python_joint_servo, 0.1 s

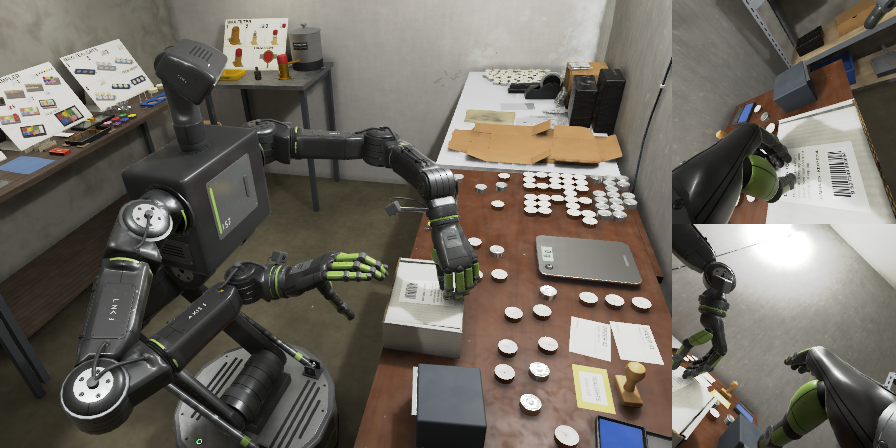R joints 51 62 -70 144 -26 -65 79, 470 -155 198, 86 9 -51, 48 22 85, 96, tips 15 -12 123, 21 106 124, 4 106 125, -12 107 122, -28 104 102. L joints 83 25 -79 77 83 -59 -3, 581 23 90, 0 1 -100, -58 81 0, 15, tips 15 -32 124, 20 -61 125, 4 -62 125, -13 -62 122, -28 -64 109. Torso joints 287. Base. Camera 724 -755 761, -38 76 -54, 91 40 -8
right.servo_j([0.897, 1.087, -1.215, 2.507, -0.457, -1.131, 1.375])
right.gripper.move(0.096)
right.move_thumb(0.015, -0.012, 0.123)
right.move_index(0.021, 0.106, 0.124)
right.move_middle(0.004, 0.106, 0.125)
right.move_ring(-0.012, 0.107, 0.122)
right.move_little(-0.028, 0.104, 0.102)
left.servo_j([1.445, 0.428, -1.379, 1.350, 1.455, -1.036, -0.056])
left.gripper.move(0.015)
left.move_thumb(0.015, -0.032, 0.124)
left.move_index(0.020, -0.061, 0.125)
left.move_middle(0.004, -0.062, 0.125)
left.move_ring(-0.013, -0.062, 0.122)
left.move_little(-0.028, -0.064, 0.109)
torso.move(0.287)
base.move(0.000, 0.000, 0.000)

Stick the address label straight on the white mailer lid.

right.servo_j([0.904, 1.089, -1.223, 2.507, -0.460, -1.132, 1.380])
right.move_little(-0.028, 0.104, 0.103)
left.servo_j([1.463, 0.446, -1.374, 1.401, 1.453, -1.061, -0.018])
left.move_thumb(0.014, -0.032, 0.124)
left.move_index(0.021, -0.062, 0.125)
left.move_middle(0.004, -0.062, 0.126)
left.move_ring(-0.013, -0.063, 0.122)
left.move_little(-0.027, -0.065, 0.109)
